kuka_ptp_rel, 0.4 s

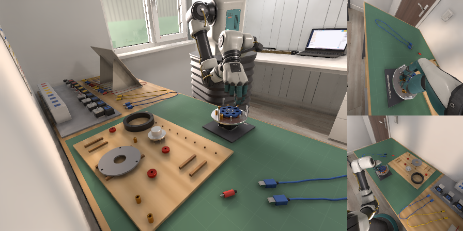R joints 22 -2 115 -15 -99 14, 489 -259 99, 0 0 -100, 93 -36 0, 2, tips 16 38 124, 24 52 125, 7 56 125, -10 43 56, -22 41 51. Torso joints 353. Base. Camera 983 -661 387, -84 26 -48, 34 94 -9

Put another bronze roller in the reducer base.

PTP_REL {A1 -0.54, A2 -0.05, A3 -0.30, A4 -0.01, A5 0.82, A6 0.18}
GRIP(0.0)
